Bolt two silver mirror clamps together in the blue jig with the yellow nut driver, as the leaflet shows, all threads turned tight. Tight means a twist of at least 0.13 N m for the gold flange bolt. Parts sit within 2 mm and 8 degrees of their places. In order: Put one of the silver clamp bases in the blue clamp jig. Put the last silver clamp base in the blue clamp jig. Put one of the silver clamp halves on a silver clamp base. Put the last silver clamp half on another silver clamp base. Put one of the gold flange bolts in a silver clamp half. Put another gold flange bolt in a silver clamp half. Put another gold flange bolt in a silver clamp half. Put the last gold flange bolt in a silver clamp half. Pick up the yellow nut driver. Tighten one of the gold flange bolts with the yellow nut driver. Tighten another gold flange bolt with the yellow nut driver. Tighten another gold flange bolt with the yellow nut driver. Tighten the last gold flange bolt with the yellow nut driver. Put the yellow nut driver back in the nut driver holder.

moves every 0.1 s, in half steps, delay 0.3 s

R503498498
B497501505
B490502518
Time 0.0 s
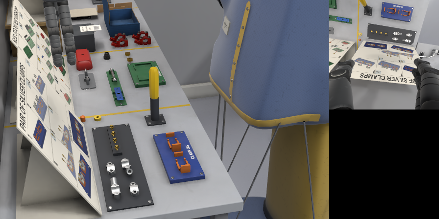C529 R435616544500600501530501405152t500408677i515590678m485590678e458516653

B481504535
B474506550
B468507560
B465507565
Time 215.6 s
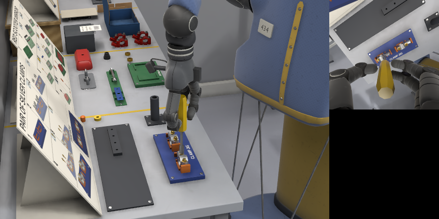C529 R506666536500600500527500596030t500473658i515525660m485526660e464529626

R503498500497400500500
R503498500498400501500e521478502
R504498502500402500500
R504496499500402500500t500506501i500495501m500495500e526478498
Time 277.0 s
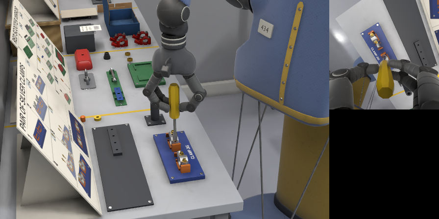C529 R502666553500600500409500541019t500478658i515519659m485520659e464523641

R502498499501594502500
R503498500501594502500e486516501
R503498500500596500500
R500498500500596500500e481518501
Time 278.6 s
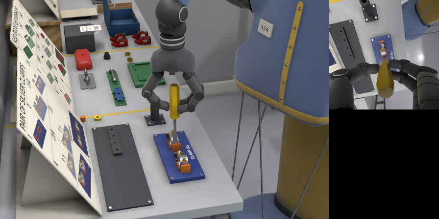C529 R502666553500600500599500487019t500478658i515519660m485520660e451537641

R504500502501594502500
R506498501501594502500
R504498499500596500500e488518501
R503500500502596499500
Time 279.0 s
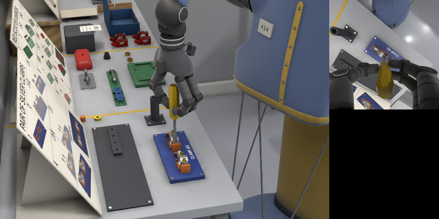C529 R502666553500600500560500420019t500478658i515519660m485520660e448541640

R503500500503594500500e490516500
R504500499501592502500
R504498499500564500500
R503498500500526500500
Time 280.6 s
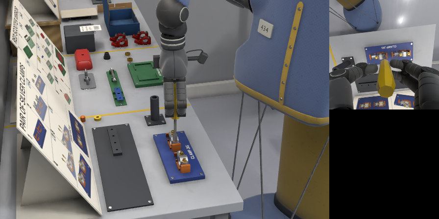C529 R502666553501600498523498403029t500473658i515524660m485525660e446544641

R502498499496406498500e501494509
R503496498496406498500
R504496499499408498500
R502498499499408498500e508492497
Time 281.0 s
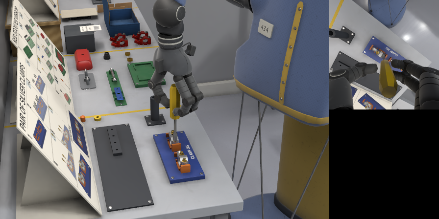C529 R502667553504600497576496435030t500473658i515525660m485525660e446543644

R502498496499406498500
R503496498500406500500e518480487
R503498500498406501500
R504498499498404501500e522476486
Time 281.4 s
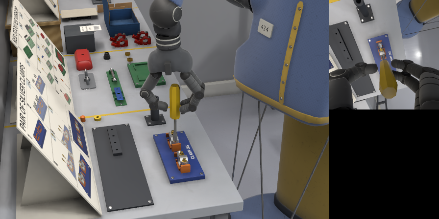C529 R502666553507600501600493507030t500473658i515525660m485525660e449539643

R503498498500404500500
R503498498500402500500e526474481
R503498498498400501500
R504496499498400501500
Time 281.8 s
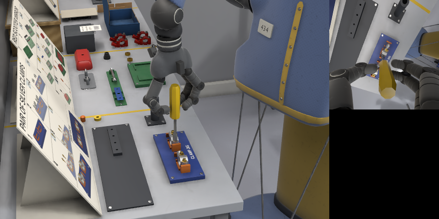C529 R502666553505600504576494564030t500473658i515525660m485525660e453535641

R504496499498402501500e528474487
R503498500498402501500
R504498502498400501500e527476493
R504498499500400500500
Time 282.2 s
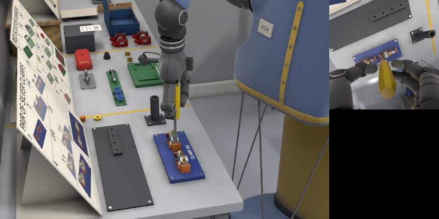C529 R502666552501600506513494599030t500473658i515525660m485525660e459530637

R504496499500400500500e525478497
R503498500498400501500
R504496502498400501500
R502498503498402501500e513484508
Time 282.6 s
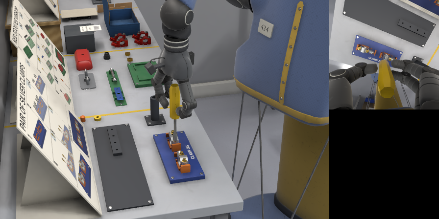C529 R502666552497600505442494582030t500473658i515525660m485525660e465524635

R503498500500402500500
R503498500500400500500e509486513
R503498500500402500500
R501498502498404501500
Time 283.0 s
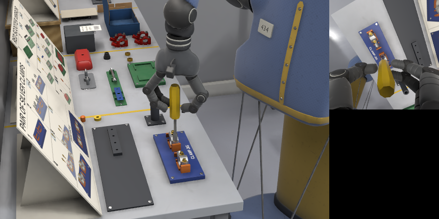C529 R502666553494600501402494521030t500473658i515525660m485525660e469519636

R503496500498418501500t500508500i500493500m500493500e500494517
R503496500500456500500t500502500i500498500m500498500
Rt500507498i500495498m500495498
R502500499500500500500t500503500i500495500m500495500
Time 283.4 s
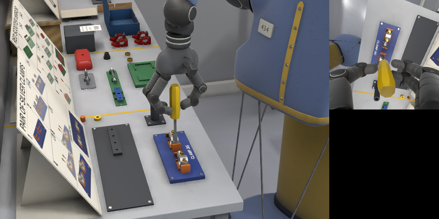C529 R502666553494600496416493446028t500474658i515525660m485525660e472516639

hold
Rt500500499i500498500m500498500
Rt500507495i500494496m500494496
Rt500515491i500488493m500488493
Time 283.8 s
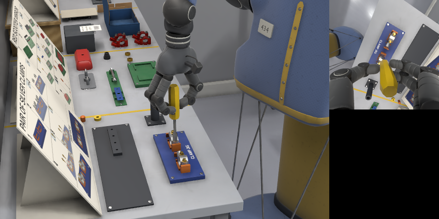C529 R502666553495600496419494441019t500479658i515520660m485520660e472516640

Rt500516491i500487493m500487493
R503500500t500518491i500485493m500485493
hold
hold
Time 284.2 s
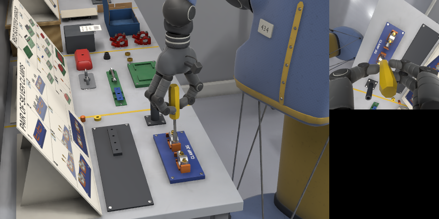C529 R502666553495600496419494442017t500479657i515519659m485519659e472516640

Ri500484492m500484492
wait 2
R502502499500540500500e494506492
R503502498502580499500
R503502498502596499500e490514483
R503502498500598500500
R504502499500600500500e488518487
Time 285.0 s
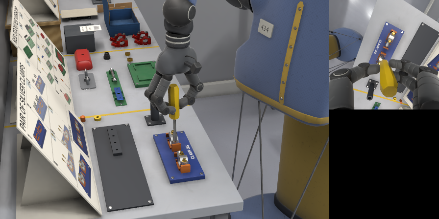C529 R502666553494600497413493451017t500480657i515520660m485519660e471516639

R503502500502602499500
R503502498502602499500
R503502498501602502500e479524491
R502502499501602502500e480522492
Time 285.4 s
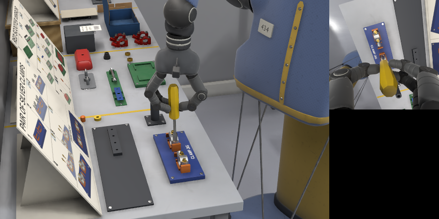C529 R502666553494600501405494529017t500480657i515520660m485519660e469520636

R502502499502604499500
R502502499502604499500e468530503
R500502500500602500500
R503502500500600500500e471530508
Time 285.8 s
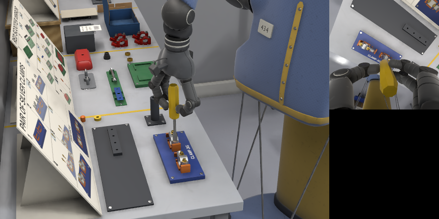C529 R502666553496600505442494582017t500480657i515520660m485519660e466523635

R503502500500598500500
R503502500503598500500e468532511
R502502499502598499500
R502502499500598500500e470532517
